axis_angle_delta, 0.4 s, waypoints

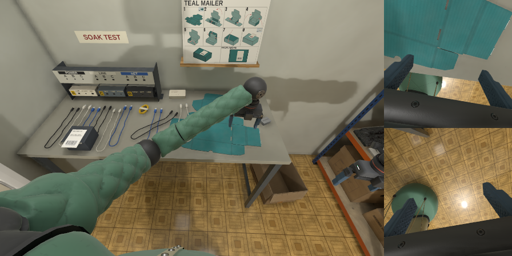R 497 -522 140, 0 0 -100, 0 -100 0, 110. L 724 -130 142, 0 0 -100, 8 -100 0, 109. Base. Head 10 48. Camera 139 5 737, 66 13 -74, 18 -98 -1

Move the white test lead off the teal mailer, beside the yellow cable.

right position: 0.0 0.1 0.1
left position: -0.5 6.1 -0.2; rotation: 0.00 0.00 1.00 17.2; gripper: 3.5
base: 0.0 0.0 0.0
